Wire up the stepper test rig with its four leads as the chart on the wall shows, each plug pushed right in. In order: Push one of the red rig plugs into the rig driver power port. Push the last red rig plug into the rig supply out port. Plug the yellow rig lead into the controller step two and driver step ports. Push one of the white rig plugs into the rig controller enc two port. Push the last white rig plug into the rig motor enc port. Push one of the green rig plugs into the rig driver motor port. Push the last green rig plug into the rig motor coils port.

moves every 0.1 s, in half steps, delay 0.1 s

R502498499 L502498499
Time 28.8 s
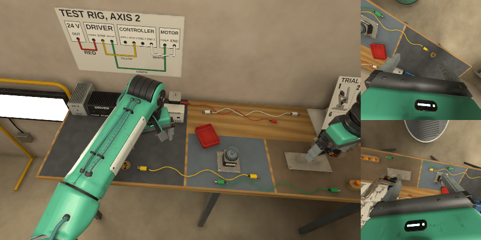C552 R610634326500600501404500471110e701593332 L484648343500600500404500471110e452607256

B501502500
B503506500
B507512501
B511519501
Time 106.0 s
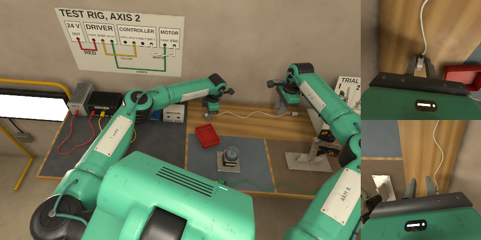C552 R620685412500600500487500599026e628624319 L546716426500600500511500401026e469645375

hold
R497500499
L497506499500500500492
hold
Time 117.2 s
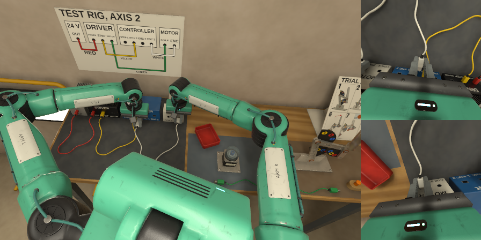C552 R507706409500600501400500506015e575636347 L462701399501600500400501507015e377634360

R504500519504500500500 L502500499
R503500521
R505500516
hold
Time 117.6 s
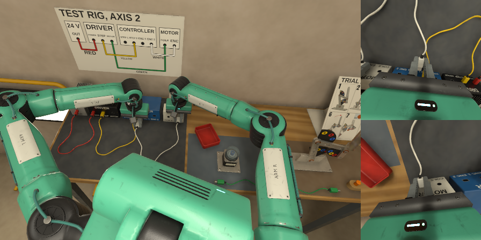C552 R507706410500600500400500506015e574636348 L462701399501600500400501507015e377634360

hold
hold
R503498505503502501500 L501500502498500501500
R502498499501500502511 L500498500499500503500
R502498496 L502498499
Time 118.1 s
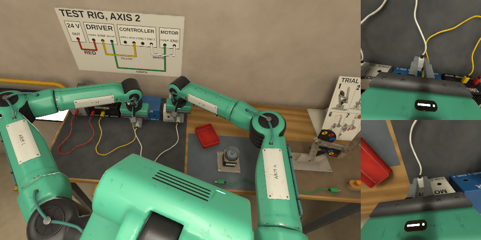C552 R507706410500600500400500506015e574637348 L462701399501600500400501507015e378634360

hold
L501496495
R500492496
R500482493
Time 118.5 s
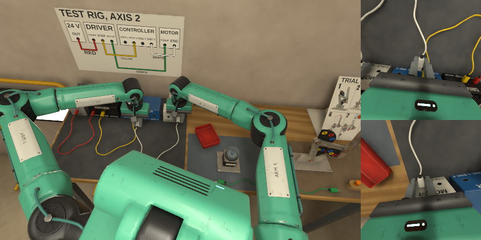C552 R507707411500600500400500505026e575636348 L462701399500600500400500507015e378634361

R503466489500502500500 L503498498
R514442473500504500500 L517502497
R528428453500508500500 L536508498
R557436432500516500500 L559514498
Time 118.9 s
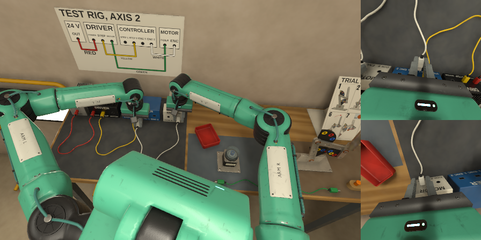C552 R508700408500600500400500507026e578632347 L463701399500600500400500507015e379634361

R580458416498522501500e603458463 L574518500
R590476412498522501500 L564518511
R582486419497520499500 L541514522
R559492438499516498500 L517508529
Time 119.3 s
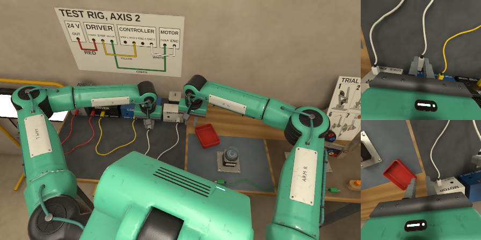C552 R522690392499600501402499520026e598623339 L476705400499600500400499507015e390636368

R537494460499512498500 L506504529
R518496480 L500502516
L500500504
hold
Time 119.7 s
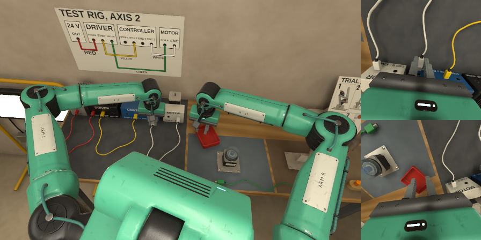C552 R531689383500600501404500528026e608621333 L478707405500600500400500506015e393637370

L501496497500498500500
Le506496503
L501498497
hold
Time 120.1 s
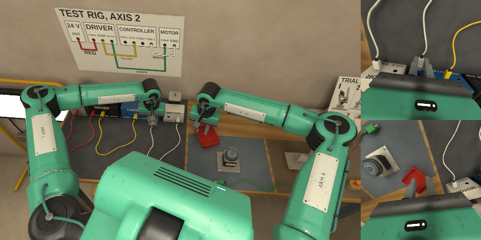C552 R531689383500600500404500529026e609620333 L478707406500600500400500506015e393636370

hold
hold
L501498502
L500498504
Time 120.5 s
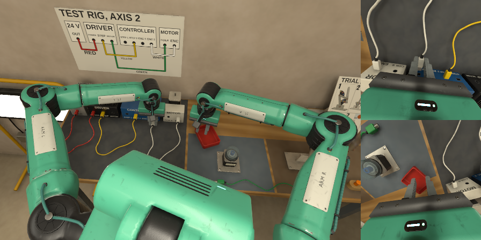C552 R531689383500600500404500528026e609620333 L478707406500600500400500506015e393636370

L501498509502502499500
L501498509
L501498509
L503498510
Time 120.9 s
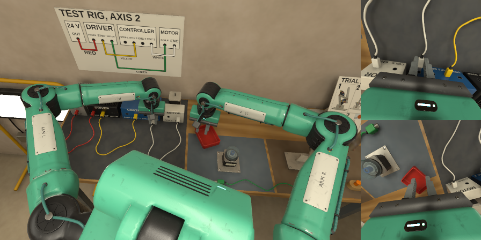C552 R531689383500600500404500528026e609620333 L478707408500600500400500507015e394636370

L503498510
L501498509
L501498509503500501500
L502498511
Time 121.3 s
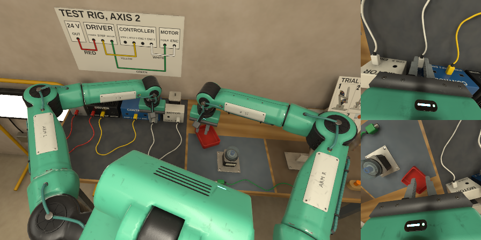C552 R531689383500600500404500528026e609620333 L479707410500600500400500507015e395637371

L501498513
L502498515
L502498515
L501498518504500500500
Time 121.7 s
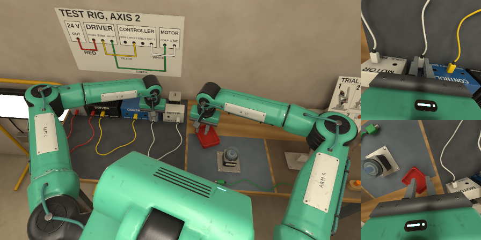C552 R531689382500600500404500528026e609620333 L479707412500600500400500507015e396637371

L501498521
L501498518
hold
hold
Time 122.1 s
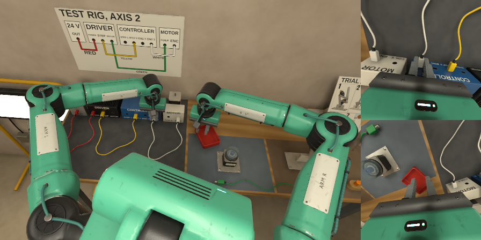C552 R531689382500600500404500528026e608620333 L479707413500600500400500507015e397637372

R504490500 L501498509
R511480496499504503500 L500498500502500499511
R535476481501516502500 L501498497
R565480464500526500500 L501496497
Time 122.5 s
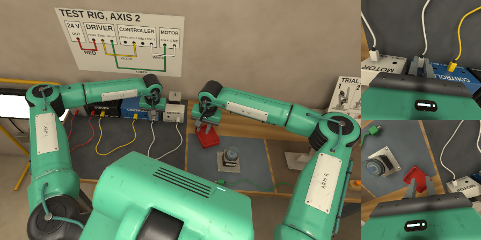C552 R533687382499600500405499531026e610620332 L479707413500600500400500507025e397637372

R591484446500536500500 L502482492
R607490437500542500500 L502466487500498500500
R613496436500546500500e587498414 L509448476500494500500
R616498437499548498500e583498405 L520436463500486500500e505466501
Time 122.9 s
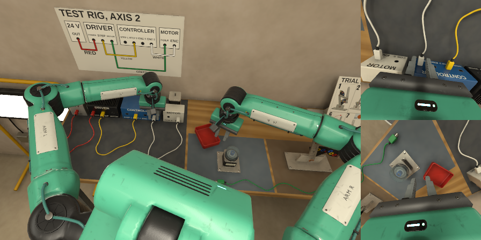C552 R552684371499600501417499555026e626618320 L479703412500600500400500506026e396636371

R616498437499548498500e578504401 L543442440501470502500
R616498437499546498500e574510396 L567458424501456502500
R616500437500546500500e566516392 L582480415500448500500
R618498436498546501500e559522387 L587492412500442500500
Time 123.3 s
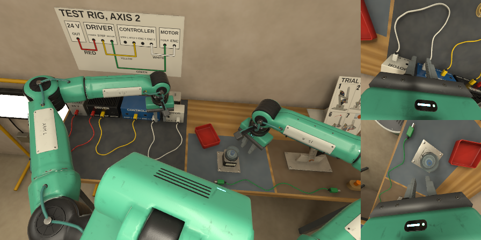C552 R576684358500600501440499580026e643618298 L490693399499600501402500481026e399629372

R615498435497546499500e552524384 L589498411500440500500
R613498436499546498500e540524386 L587498412500440500500
R615498435499548498500 L587498412501440497500
R611498437499546498500 L586498413501442497500
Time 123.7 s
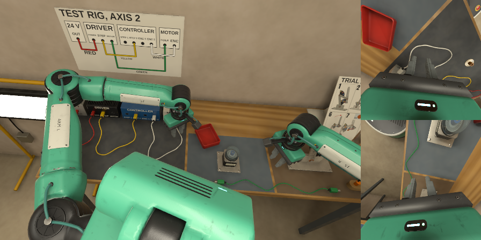C552 R601684344499600501471499596026e654623272 L508692380499600500419499442026e414626377

R606498440499542498500 L587498412500440500500
R592498448499538498500 L587498414500440500500
R568498462499528498500 L587498414502440499500e605486501
R541498476499518498500 L584500414501442497500e605486494
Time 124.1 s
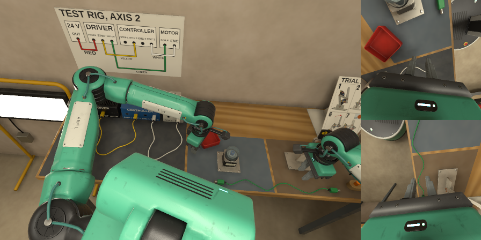C552 R620685334499600501498499600026e658632248 L525692363499600500446499416026e435624379

R516496488 L581506417501446497500e607492488
L575514423499452498500
L566524431499464498500
L553534444500478500500
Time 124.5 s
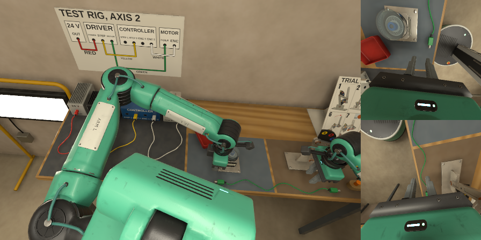C552 R626684331500600500506500600026e658634243 L543694346499600500483500401026e457622377

R497498499 L533532462502488499500
L517524478
L506512490
L500504496
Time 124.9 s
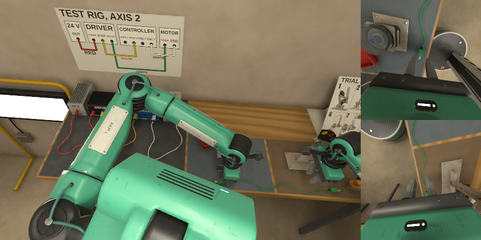C552 R626684331500600500506500600026e658634243 L552701337499600500494500400026e468625374

hold
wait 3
R496498500 L496498500
L494498501
R495496499
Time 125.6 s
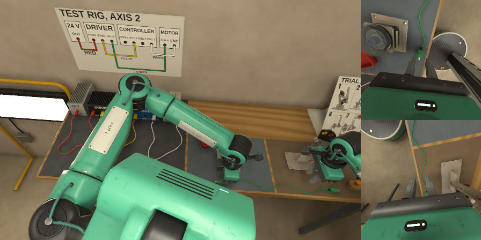C552 R626685331500600500506500600026e658634244 L552701337500600500494500400026e469626374

hold
hold
hold
L499512498
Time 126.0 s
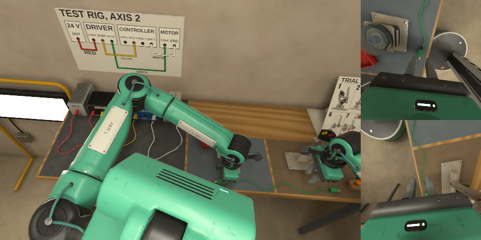C552 R625684331500600500506500600026e658633244 L551701337500600500494500400026e468626374

R497498499 L502528499
L502544499499502498500
L502550499
L501548497
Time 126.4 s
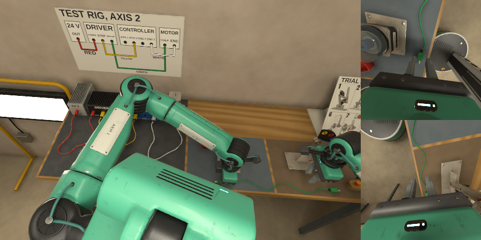C552 R625684331500600500506500600026e658633244 L552706337500600500493500400026e469629374

L499536498
L499526498
L497518499
hold
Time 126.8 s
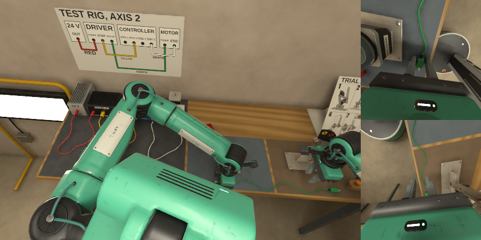C552 R625684331500600500506500600026e658633244 L552716337500600500493500400026e471634375

hold
L497504499501500502493
hold
hold
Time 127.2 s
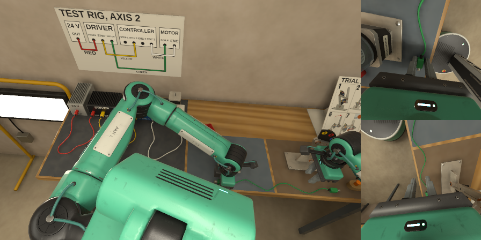C552 R625684331500600500506500600026e658633244 L552716337500600500493500400019e471635375

hold
L497504499500500500481
hold
hold
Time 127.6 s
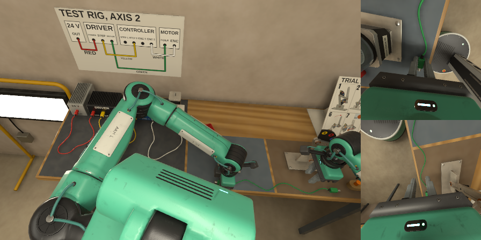C552 R625684331500600500506500600026e658633244 L552716337500600500493500400016e471635374

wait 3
L496492500
L494476501
R497498499499500498500 L481458499
L462450499
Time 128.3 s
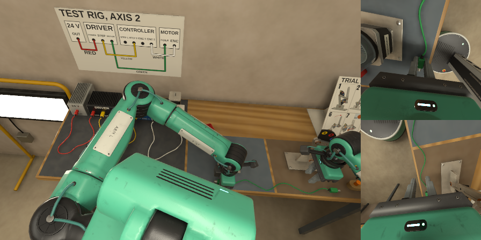C552 R626685331500600500506500600026e658633244 L552714337500600500493500400016e470633375

R496496498 L438460502e444464512
L420472505e427470515
L411480506
R497500499 L410482504
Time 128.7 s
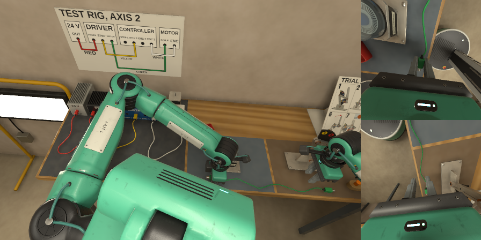C552 R625684331500600500506500600026e658634244 L543706338500600500493500400016e459627377

R490506499 L411484503
R478512499 L411484503
R463526501 L410484504
R453542502500502500500 L410484504
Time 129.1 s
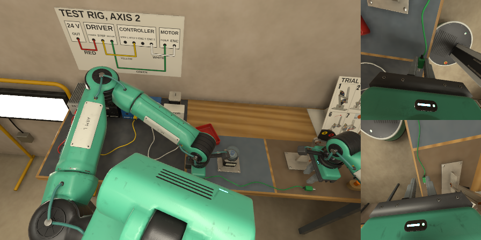C552 R624685331500600500506500600026e658633245 L524703339500600500493500400016e441624379

R454554501e500496528 L411486503
R465556500e499496526 L418486502
R477544500 L437488503
R486528499 L459492501
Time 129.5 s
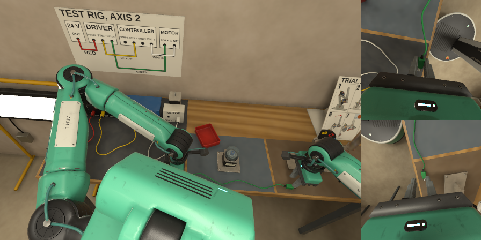C552 R615697332500600500507500600026e658633250 L504700340500600500493500400016e421622377

R495514499 L479496501
L492498498
L497498499500498500500
R497496499
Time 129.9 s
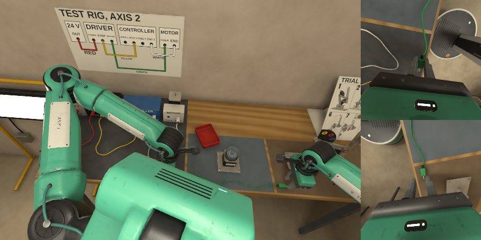C552 R613701332500600500507500600026e658633251 L498699341500600500493500400016e415621376

hold
hold
hold
R495512503
R492528507
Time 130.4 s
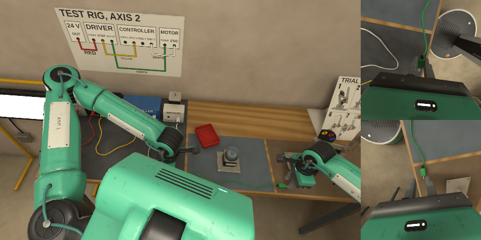C552 R613701332500600500507500600026e658633252 L498699341500600500494500400016e415621376

R489544509
R489552509502500499500
R491548505
R496536500
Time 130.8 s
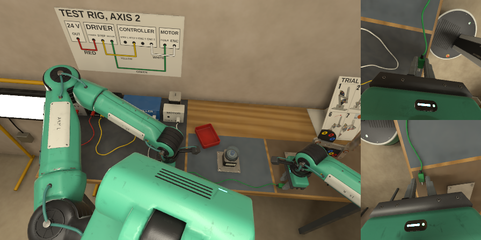C552 R612709334500600500507500600026e658635256 L498699341500600500494500400016e415621376

R499526498
R499518498
hold
R499506498500500500493
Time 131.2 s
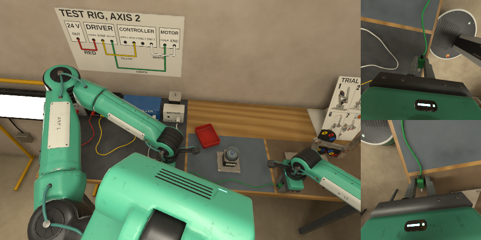C552 R612715334500600501507499600026e658636257 L498698341500600500494500400016e415621376

hold
hold
hold
R498506497499500498481
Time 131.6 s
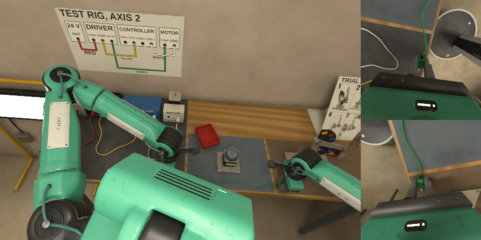C552 R612715334500600501507499600019e658636257 L498699341500600500494500400016e415621376

hold
hold
hold
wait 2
R496492498 L499488498
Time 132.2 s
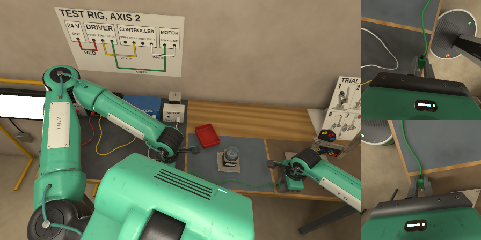C552 R612715334501600501507499600016e658636257 L498699341500600500494500400016e415621376

R493472500 L499476498
R485436502500500500500e499478503 L496460500e492474491
R473406502e497468506 L488448500e479464487
R460386503 L478442502
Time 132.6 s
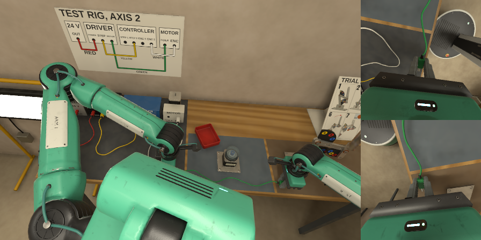C552 R610707335500600501507499600016e658634257 L498693341500600500494500400016e414618375

R448380507 L469440507500502500500
R430390511498496501500 L449446516500504500500
R409408514498492501500e482444568 L427454522500508500500
R386436516500488500500e470442592 L403470529498512501500
